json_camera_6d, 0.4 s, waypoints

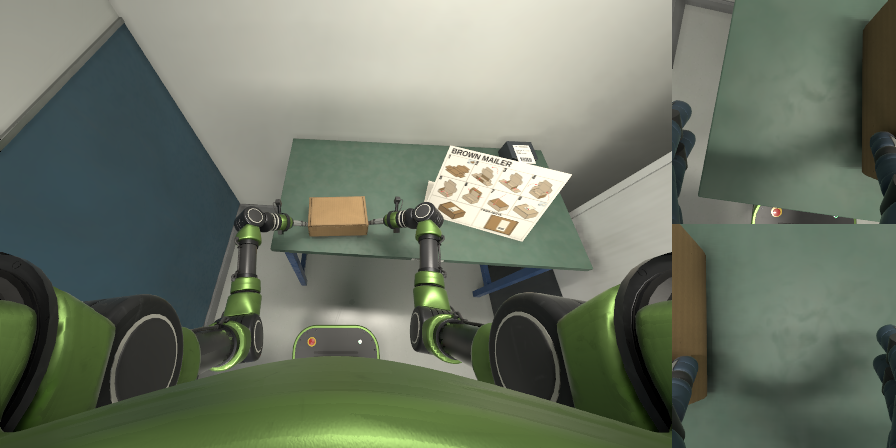R 211 -5 987, -4 8 100, 100 0 4, 126, tips 0 -74 146, 12 74 147, -12 74 147. L -195 4 984, 3 7 100, 100 -4 -2, 126, tips 0 74 146, 12 -74 147, -12 -74 147. Base. Head 0 62. Camera 937, 0 -47 -88
{"right": {"position": [0.211, -0.005, 0.987], "rotation": [-0.004, -0.997, 0.076, 0.999, -0.001, 0.043], "gripper": 0.126, "thumb": [0.000, -0.074, 0.146], "index": [0.012, 0.074, 0.147], "middle": [-0.012, 0.074, 0.147]}, "left": {"position": [-0.195, 0.004, 0.984], "rotation": [-0.040, -0.996, 0.075, 0.999, -0.041, -0.023], "gripper": 0.126, "thumb": [0.000, 0.074, 0.146], "index": [0.012, -0.074, 0.147], "middle": [-0.012, -0.074, 0.147]}, "base": [0.000, 0.000, 0.000], "head": [0.000, 1.082]}

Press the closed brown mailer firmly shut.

{"right": {"position": [0.207, 0.013, 0.999], "rotation": [0.004, -0.999, -0.040, 0.999, 0.002, 0.053], "gripper": 0.126, "thumb": [0.000, -0.093, 0.136], "index": [0.012, 0.074, 0.147], "middle": [-0.012, 0.074, 0.147]}, "left": {"position": [-0.191, 0.021, 0.996], "rotation": [-0.046, -0.998, -0.034, 0.998, -0.045, -0.032], "gripper": 0.126, "thumb": [0.000, 0.092, 0.137], "index": [0.012, -0.073, 0.147], "middle": [-0.012, -0.074, 0.147]}, "base": [0.000, 0.000, 0.001], "head": [0.000, 1.082]}
